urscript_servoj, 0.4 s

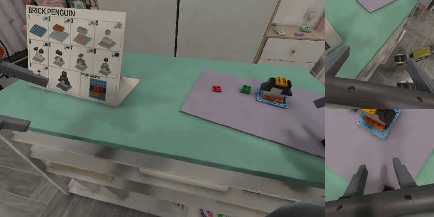R joints -45 49 88 119 -97 105 -6, 224 -548 111, 47 -5 -88, -13 -99 -2, 50. L joints 61 41 -32 104 -69 90 -41, 413 100 181, -8 -78 -62, -99 16 -7, 110. Torso joints 275. Base. Camera 117 -34 355, 68 -30 -67, -40 -92 0
servoj([-0.7797, 0.8638, 1.5429, 2.0791, -1.6924, 1.8312, -0.0993]) # right
rq_move(140) # right
servoj([1.0597, 0.7219, -0.5643, 1.8208, -1.2066, 1.5738, -0.7205]) # left
rq_move(0) # left
set_torso([0.275])
set_base([0.000, 0.000, 0.0000])

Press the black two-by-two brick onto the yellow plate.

servoj([-0.8028, 0.6768, 1.5918, 2.2611, -1.8090, 1.8661, 0.1137]) # right
set_base([0.000, 0.000, 0.0002])
